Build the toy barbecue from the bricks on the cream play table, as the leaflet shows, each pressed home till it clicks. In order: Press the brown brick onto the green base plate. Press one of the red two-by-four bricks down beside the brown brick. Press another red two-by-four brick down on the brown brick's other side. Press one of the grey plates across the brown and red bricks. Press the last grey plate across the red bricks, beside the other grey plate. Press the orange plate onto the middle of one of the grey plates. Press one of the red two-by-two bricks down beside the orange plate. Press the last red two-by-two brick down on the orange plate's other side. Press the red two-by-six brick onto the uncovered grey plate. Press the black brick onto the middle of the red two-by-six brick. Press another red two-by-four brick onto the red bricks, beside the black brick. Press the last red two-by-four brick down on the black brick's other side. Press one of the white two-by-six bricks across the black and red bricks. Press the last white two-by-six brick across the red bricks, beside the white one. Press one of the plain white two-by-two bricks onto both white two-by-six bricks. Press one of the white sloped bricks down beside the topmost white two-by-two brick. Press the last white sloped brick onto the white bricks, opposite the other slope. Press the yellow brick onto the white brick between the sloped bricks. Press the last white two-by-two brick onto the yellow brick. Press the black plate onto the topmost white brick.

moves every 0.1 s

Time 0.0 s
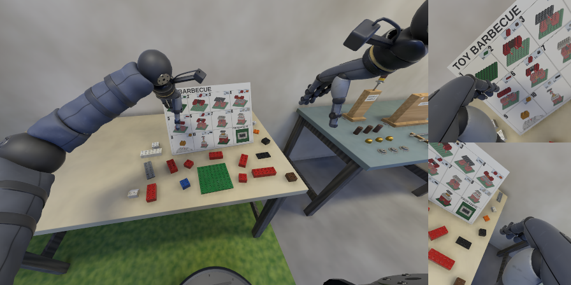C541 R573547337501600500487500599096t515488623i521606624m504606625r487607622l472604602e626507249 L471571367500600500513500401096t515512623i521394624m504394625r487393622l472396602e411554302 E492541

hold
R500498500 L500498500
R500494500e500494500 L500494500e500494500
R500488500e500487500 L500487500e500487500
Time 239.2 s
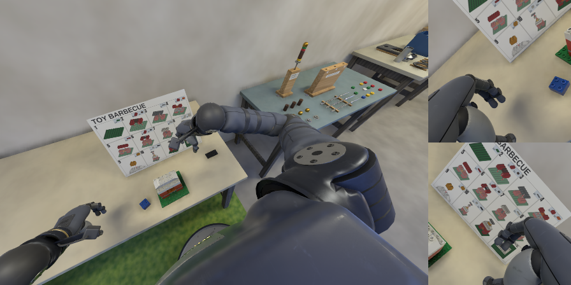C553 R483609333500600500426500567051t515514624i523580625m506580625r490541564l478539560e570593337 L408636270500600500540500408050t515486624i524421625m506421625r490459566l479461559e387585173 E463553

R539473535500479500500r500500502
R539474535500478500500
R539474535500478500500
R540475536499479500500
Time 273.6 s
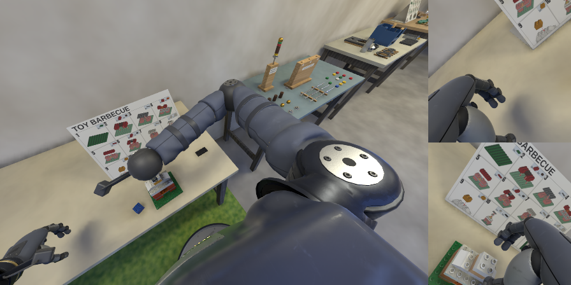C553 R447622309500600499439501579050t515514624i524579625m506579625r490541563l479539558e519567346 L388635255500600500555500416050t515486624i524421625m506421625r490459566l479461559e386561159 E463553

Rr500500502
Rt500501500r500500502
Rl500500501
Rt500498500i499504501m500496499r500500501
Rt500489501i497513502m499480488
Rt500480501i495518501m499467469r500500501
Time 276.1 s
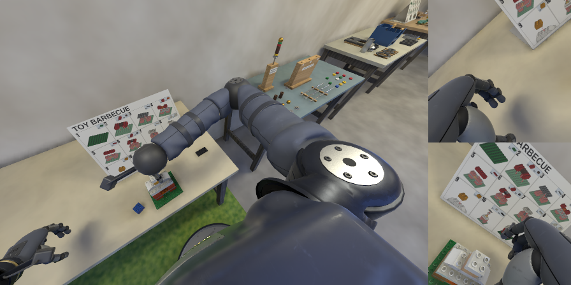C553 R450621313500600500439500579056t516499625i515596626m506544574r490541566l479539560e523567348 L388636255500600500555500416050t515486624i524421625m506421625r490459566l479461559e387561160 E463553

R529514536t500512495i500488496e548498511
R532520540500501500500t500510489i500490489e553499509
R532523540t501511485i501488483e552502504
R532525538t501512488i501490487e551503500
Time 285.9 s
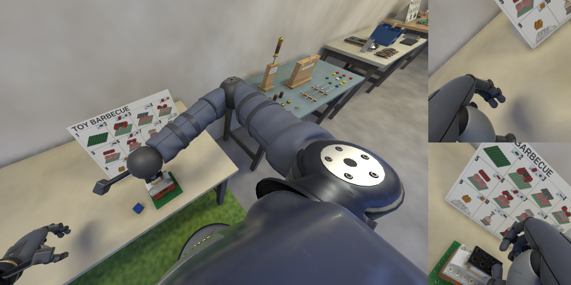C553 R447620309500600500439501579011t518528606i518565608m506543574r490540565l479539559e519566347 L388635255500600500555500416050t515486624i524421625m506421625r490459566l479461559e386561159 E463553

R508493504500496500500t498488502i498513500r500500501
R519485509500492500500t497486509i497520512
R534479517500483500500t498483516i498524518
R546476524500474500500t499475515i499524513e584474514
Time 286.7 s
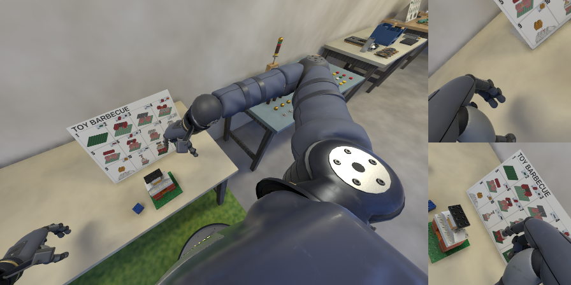C553 R477604324501600500405500530070t515489623i515605624m506543574r490540566l479539559e575552348 L388635255500600500555500416050t515486624i524421625m506421625r490459566l479461559e386561159 E463553

R528490515499484500500
R520495512499490500500
R512499508500495500500
R506502503
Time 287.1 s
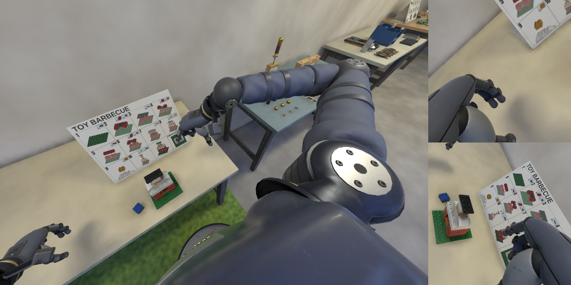C553 R487602329500600500401500513072t515488623i515606624m506543574r490540566l479539559e590551340 L388635255500600500555500416050t515486624i524421625m506421625r490459566l479461559e386561159 E463553

hold
R500501500
hold
hold
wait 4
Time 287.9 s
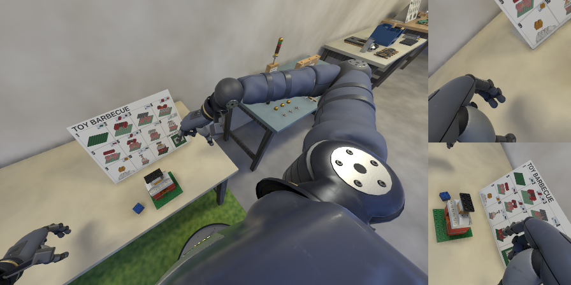C553 R487602329500600500401500513072t515488623i515606624m506543574r490540566l479539559e590551340 L388635255500600500555500416050t515486624i524421625m506421625r490459566l479461559e386561159 E463553

R500500500500499500500
hold
hold
hold
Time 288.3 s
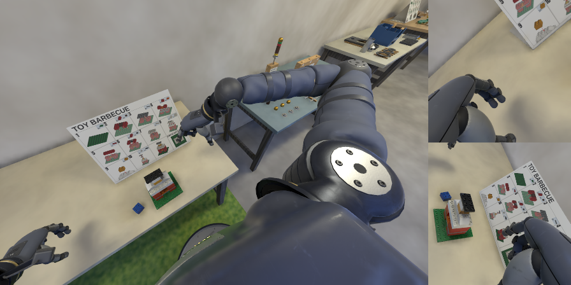C553 R487602329500600500401500512072t515488623i515606624m506543574r490540566l479539559e590551340 L388635255500600500555500416050t515486624i524421625m506421625r490459566l479461559e386561159 E463553

hold
hold
hold
hold
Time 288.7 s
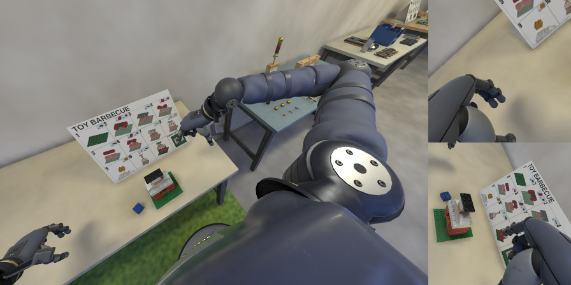C553 R487602329500600500401500512072t515488623i515606624m506543574r490540566l479539559e590551340 L388636255500600500555500416050t515486624i524421625m506421625r490459566l479461559e386561159 E463553

hold
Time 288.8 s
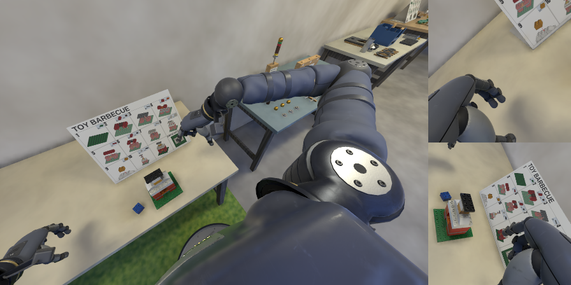C553 R487602329500600500401500512072t515488623i515606624m506543574r490540566l479539559e590551340 L388636255500600500555500416050t515486624i524421625m506421625r490459566l479461559e386561159 E463553

hold
hold
hold
hold
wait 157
done
